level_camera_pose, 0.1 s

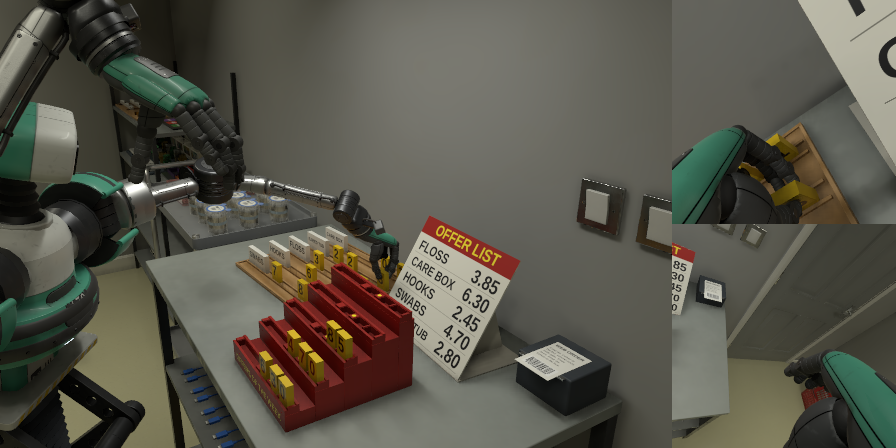R -174 161 621, 0 100 0, 99 0 -11, 96, tips 15 -12 123, 21 106 124, 4 106 125, -13 107 122, -28 104 102. L 114 605 1308, 0 100 0, -83 0 -56, 10, tips 15 -31 124, 24 -56 125, 6 -57 125, -10 -40 65, -22 -40 59. Base. Camera 660, 0 34 94, 100 1 0
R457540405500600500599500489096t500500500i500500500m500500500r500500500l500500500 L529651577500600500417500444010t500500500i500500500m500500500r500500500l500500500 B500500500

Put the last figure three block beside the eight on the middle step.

L529651577500600500417500444000t502484496i498507498m500505498r500500498l501500497
